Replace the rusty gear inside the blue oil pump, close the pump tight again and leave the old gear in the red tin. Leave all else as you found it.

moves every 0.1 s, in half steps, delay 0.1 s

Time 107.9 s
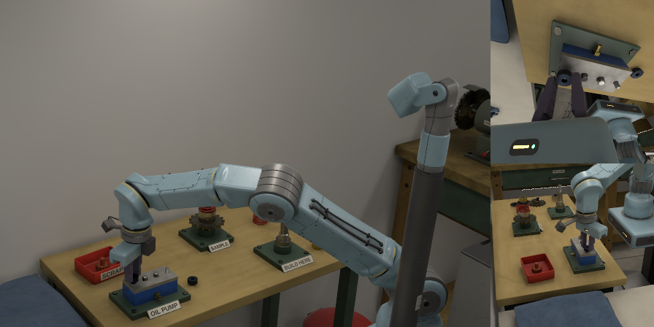C523 R447734632500600500549500587024e521663603

R497498508500454500500e499500509
R493496512500426500500e500496524
R490496510500410503500
R486498502502398501500
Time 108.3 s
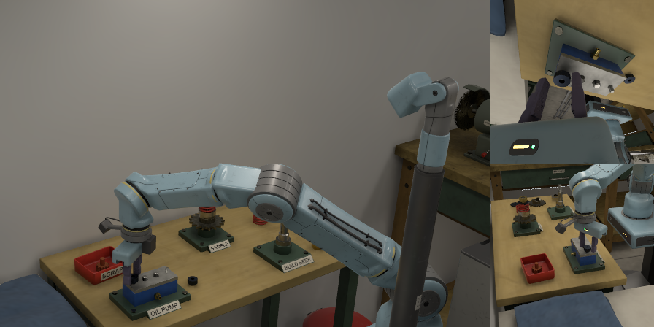C523 R447734634500600500525500597037e521663605

R484500495502388501500
R483502493500386500500
R487500491500386500500
R489500487502388501500
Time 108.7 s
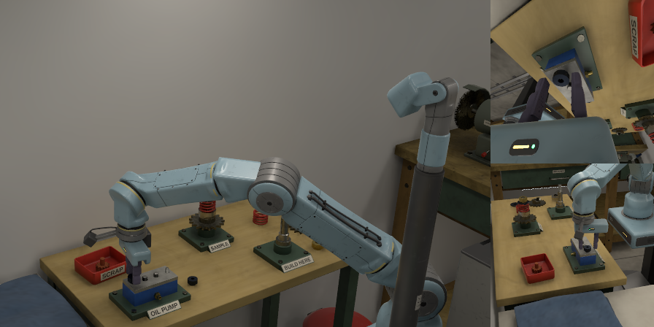C523 R444734633500600500447500585037e520663612

R491500486502386501500
R493500485502388501500
R499500484502388501500
R503500482503388500500
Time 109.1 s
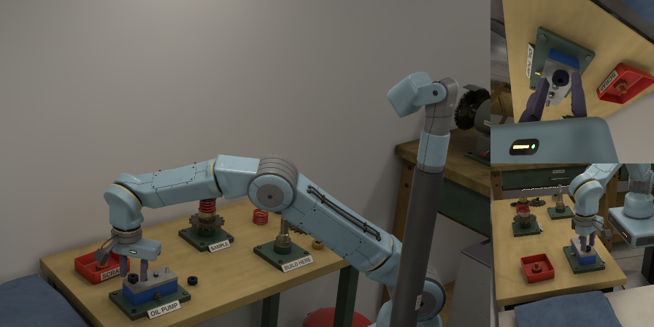C523 R442734631500600500401500516037e520663617

R505500484503388500500
R508500486500386500500
R511498488500386500500
R514500491502388501500
